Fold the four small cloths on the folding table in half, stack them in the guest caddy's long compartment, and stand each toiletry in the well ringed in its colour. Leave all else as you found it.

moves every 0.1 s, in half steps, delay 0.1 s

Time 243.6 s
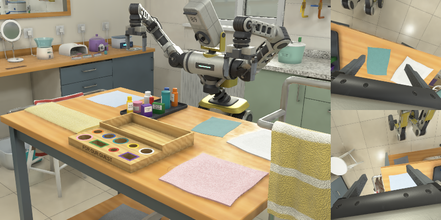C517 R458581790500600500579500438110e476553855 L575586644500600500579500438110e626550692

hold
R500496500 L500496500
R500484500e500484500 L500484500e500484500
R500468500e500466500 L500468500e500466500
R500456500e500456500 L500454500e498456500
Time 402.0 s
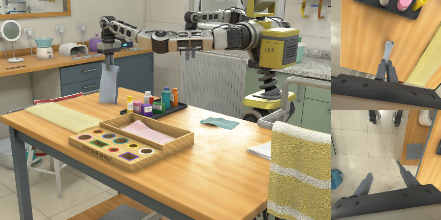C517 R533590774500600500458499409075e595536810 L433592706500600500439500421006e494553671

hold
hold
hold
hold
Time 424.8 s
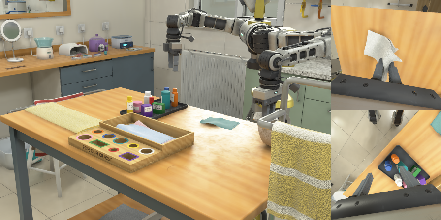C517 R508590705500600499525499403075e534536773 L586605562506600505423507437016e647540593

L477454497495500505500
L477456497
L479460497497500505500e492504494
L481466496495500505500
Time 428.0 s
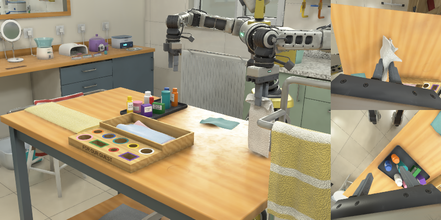C517 R508590705500600499525499403075e534536773 L579589562500600499423500436016e644538591

hold
hold
hold
L487490497500494500500
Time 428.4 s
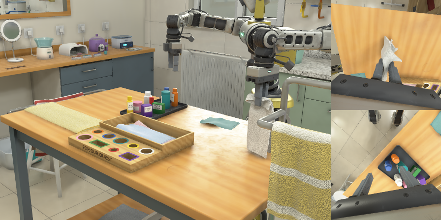C517 R508590705500600499525499403075e534536773 L579589562500600499423500436016e644538591

L474478496500484500500
L470474495500476500500
L470474495500470502500
L468474495500466502500
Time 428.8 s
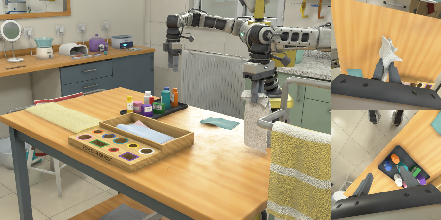C517 R508590705500600499525499403075e534536773 L574585561500600499430500428016e640537589

L464474496500466500500
L460476495500466500500
L458480496500466500500
L456482496500466500500
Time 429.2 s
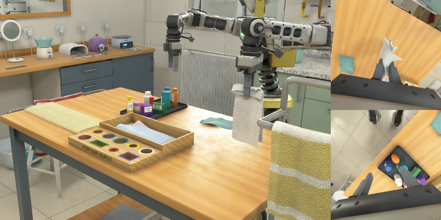C517 R508590705500600499525499403075e534536773 L566580560500600500451499413015e633536585

L454486497500466500500
L452490497500466500500
L450494498500466500500
L448496498498466500493
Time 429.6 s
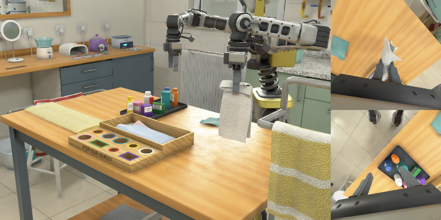C517 R508590705500600499525499403075e534536773 L556576559500600500475500403014e623535581

L448498498499466502494
L448500498500466502494
L448500498500466500494
L448500498500466500500
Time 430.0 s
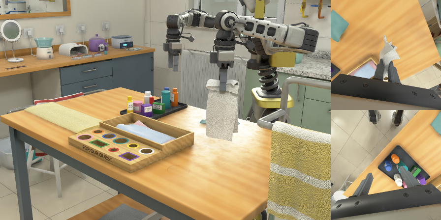C517 R508590705500600499525499403075e534536773 L544576559500600500501500400012e612538578

L449500500498466500500
L447500503498466500500
L447500503500466500500
L448500505500466502500
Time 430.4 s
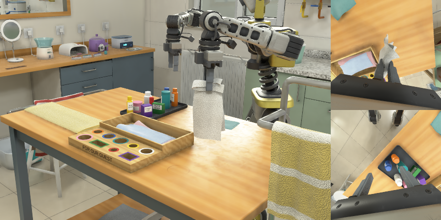C517 R508590705500600499525499403075e534536773 L533576559500600499527499404011e599543576

L450500508500466502500
L453498511500464500500
L452500514498464500500
L452502514498466500500e451510510
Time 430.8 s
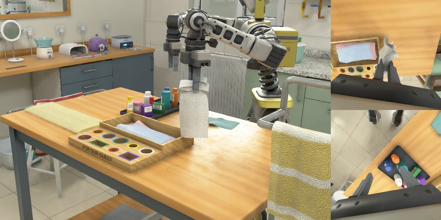C517 R508590705500600499525499403075e534536773 L522576561500600500551500414011e586549577

L454500515500468500500e453502511
L459500516500472500500e460500512
L461504518500478500500
L463510517499488502500
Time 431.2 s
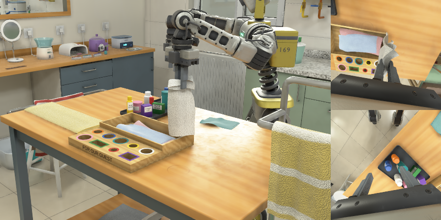C517 R508590705500600499525499403075e534536773 L511576564500600500570499429011e575551580

L465516519
L473520517500498500500
L481524515
L490516509
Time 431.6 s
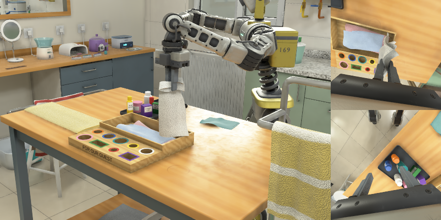C517 R508590705500600499525499403075e534536773 L505578568500600499574500433011e569552583

L497506503
hold
hold
hold
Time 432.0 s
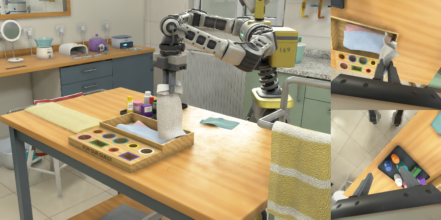C517 R508590705500600499525499403075e534536773 L503581570500600499574500433011e569553583

hold
hold
hold
hold
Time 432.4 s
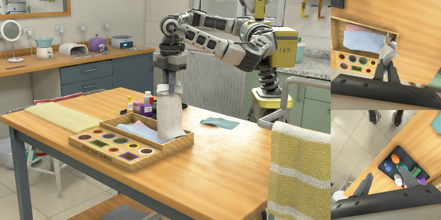C517 R508590705500600499525499403075e534536773 L503581570500600499574500433011e569553583

hold
hold
hold
hold
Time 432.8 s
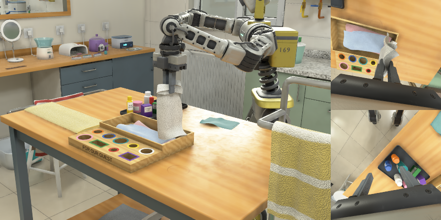C517 R508590705500600499525499403075e534536773 L503581570500600499574500433011e569553583

hold
hold
hold
hold
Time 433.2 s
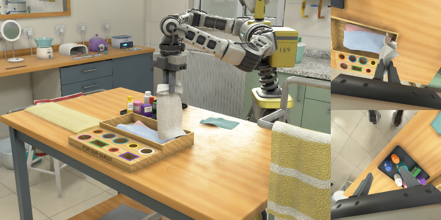C517 R508590705500600499525499403075e534536773 L503581570500600499574500433011e569553583

hold
hold
hold
hold
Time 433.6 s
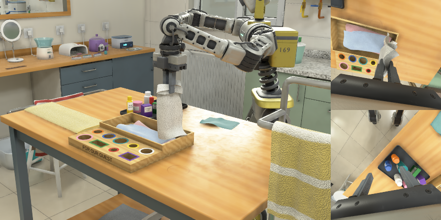C517 R508590705500600499525499403075e534536773 L503581570500600499574500433011e569553583

L501502498495500505500
L502502493492500508500
L506504490490498509500
L506506492488498511500
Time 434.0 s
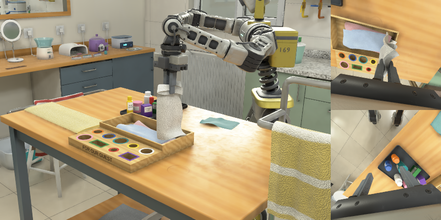C517 R508590705500600499525499403075e534536773 L503582569497600496574500433011e571553582

L506506492488500511500
L508506492490500509500
hold
hold
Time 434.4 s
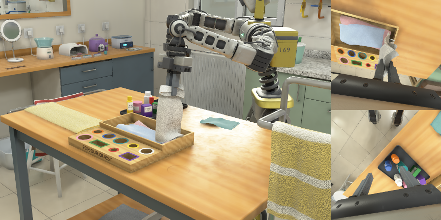C517 R508590705500600499525499403075e534536773 L504583567490599488574500433011e578552579

hold
hold
hold
L500510500
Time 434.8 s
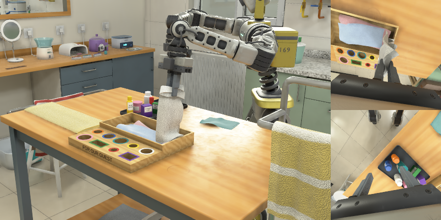C517 R508590705500600499525499403075e534536773 L505583567489599487574499433011e579552579

L499522502
L486526512498498499500
L473526523495498497500
L464526531495498495500
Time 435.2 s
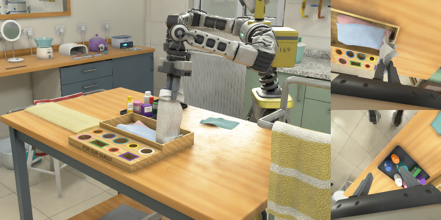C517 R508590705500600499525499403075e534536773 L504586567489599487574499433011e578553579

L461528534494498493500
L460530537494498493500
L460534537492498494500
L461540534492498492500
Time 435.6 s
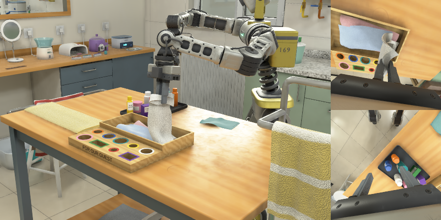C517 R508590705500600499525499403075e534536773 L496592575493598483575493434011e568557584

L461546534492498492500
L460550537489498490500
L460550537489496490500
L459550535489496490500
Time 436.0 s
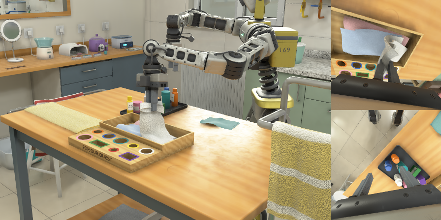C517 R508590705500600499525500403075e534536773 L487602582500597477575485436011e556562592

L461550534491498490500
L463548534491498490500
L465544533492498492500
L466538529492500494500
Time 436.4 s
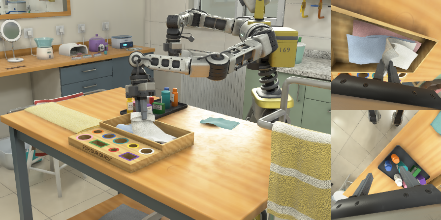C517 R508590705500600500525500403075e534536773 L478615591510595469575473439011e544566604

L471532524495500495500
L478522520495498495500
L485514514495498497500
L492508508498500499500
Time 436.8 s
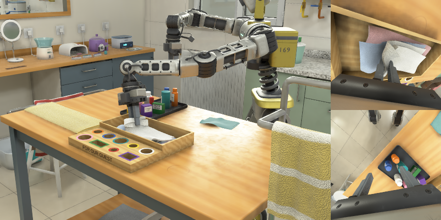C517 R508590705500600500525500403075e534536773 L471622597515593465574466441011e535566618

hold
hold
L495506503508502506517
L492508508514504515539
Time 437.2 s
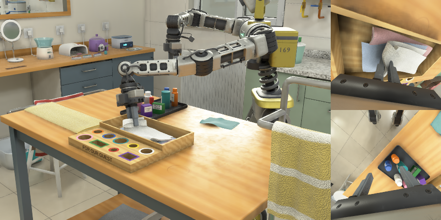C517 R508590705500600499525499403075e534536773 L470623598515592464573465442011e534566621

L490506509517504520500
L488502509517504520525
L485498514517504520500e524502463
L485496514517504519513
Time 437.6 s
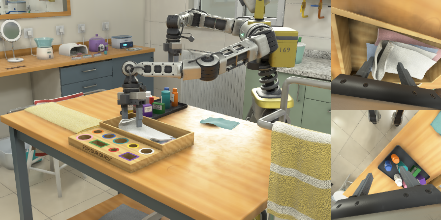C517 R508590705500600499525499403075e534536773 L468624600502597475575482436072e539569613

L488496511516504515500
L490496509511504512500
L495498503506502507500
L499500502
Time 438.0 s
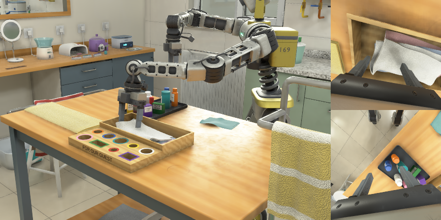C517 R508590705500600499525499403075e534536773 L465623602489598486574498433085e543569607

hold
hold
hold
L502478500500500500497
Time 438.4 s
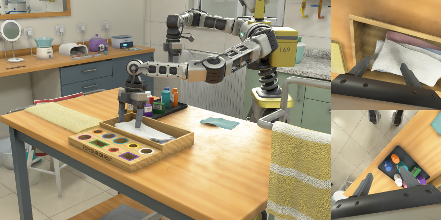C517 R508590705500600499525499403075e534536773 L465623603488598487574500433085e543569607

L503456497
L509446496500500498497
L516446496501500498494
L527452493
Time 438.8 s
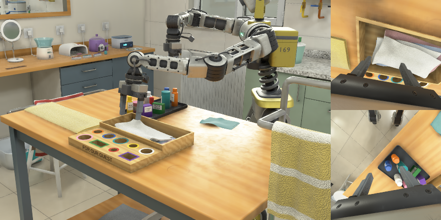C517 R508590705500600499525499403075e534536773 L466613602489598487574499433076e544566605

L541458490500500498497
L551468490
L553478489501500498497
L551484490
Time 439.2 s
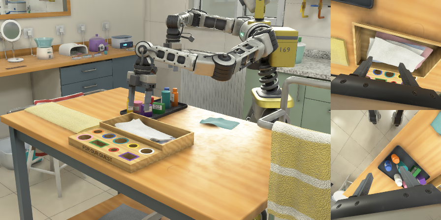C517 R508590705500600499525499403075e534536773 L476605600490599487574499433070e550565598

L545488491
L526494496
L508498500
L500500500
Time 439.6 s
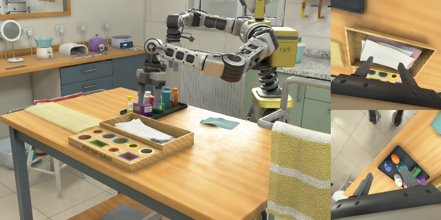C517 R508590705500600499525499403075e534536773 L483603599490599488574499433070e558564591

hold
hold
hold
L505514480503502497500
L510528458507506494500
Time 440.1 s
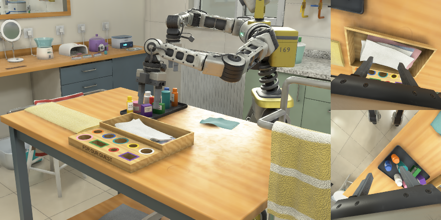C517 R508590705500600499525499403075e534536773 L483603599490599488574499433070e558564591

L514536447507508494500
L513540445507510494500
L513542445507508494500
L512546450507508494500
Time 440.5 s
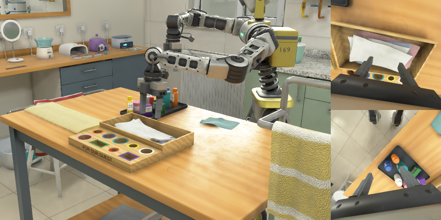C517 R508590705500600499525499403075e534536773 L486610588494600493570499428070e561565589

L510550465507508494500
L506550482507508494500
L502538491503506495500
L501526498
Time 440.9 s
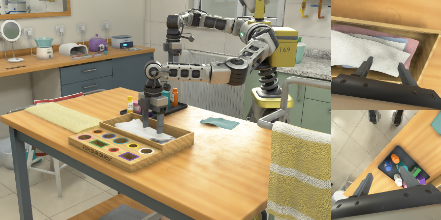C517 R508590705500600499525499403075e534536773 L488621580499600499565500424070e560567590

L500516500
L500510500
hold
hold
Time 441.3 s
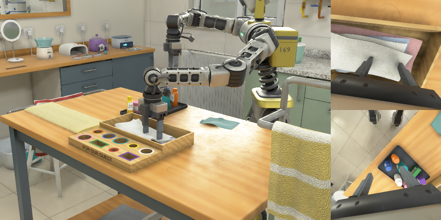C517 R508590705500600499525499403075e534536773 L488625580500600499564499424070e560569591

hold
L500502502500496500500
L499502506500494500500
L500502508500494500500
L500502508500494500500e503496497
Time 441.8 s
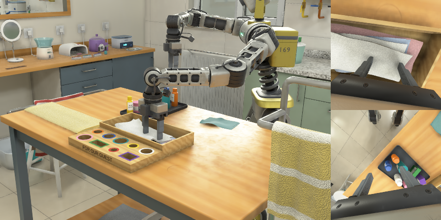C517 R508590705500600499525499403075e534536773 L488625580500600499566499425070e560569591

L500502508500492500500e503496497
L500500508502494500500e504498499
hold
L500500502500498500500
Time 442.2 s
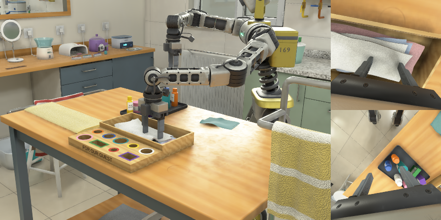C517 R508590705500600499525499403075e534536773 L488625582500600499570500428070e560568591

hold
L500502500
hold
hold
L500500498500504500500
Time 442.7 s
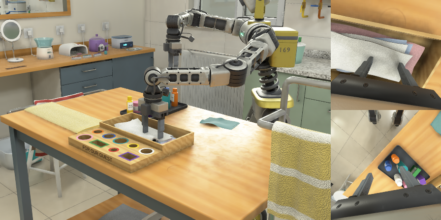C517 R508590705500600499525499403075e534536773 L488625582500600499570500429070e560568591

L501500494500506500500
L500502492500506500500
L500502492500506500500
L498500492500506500500
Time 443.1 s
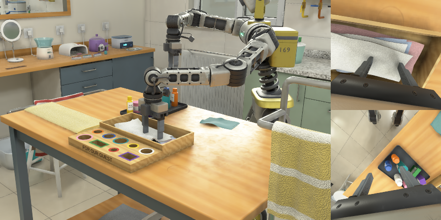C517 R508590705500600499525499403075e534536773 L488625581500600499567500426070e560568591

L498500492500506500500
L500502492500506500500
hold
L499496496
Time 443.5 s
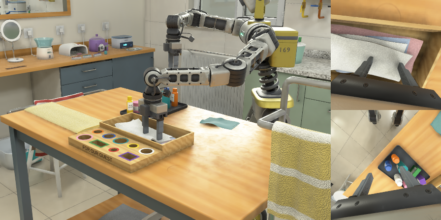C517 R508590705500600499525499403075e534536773 L488625580500600500564500423070e560568591

L500490498
L500482500
L498472499
L486468485
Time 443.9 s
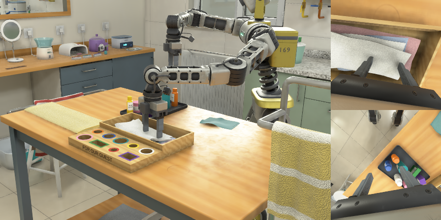C517 R508590705500600499525499403075e534536773 L488622579500600500564500423070e560567591

L477470473500498500500
L483482481
L494494493
hold
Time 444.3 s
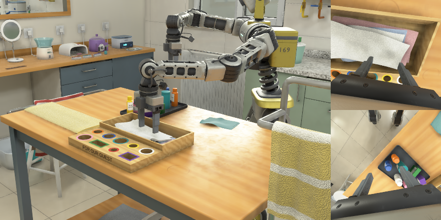C517 R508590705500600499525499403075e534536773 L485617575500600500565500424070e555565593

L500500500
hold
hold
L485508499
L471516499
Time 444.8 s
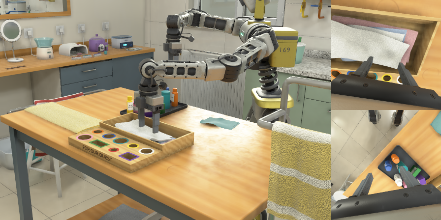C517 R508590705500600499525499403075e534536773 L485617575499600500565500424070e555565593

L473522500
L486522501
L496518501
L500514502
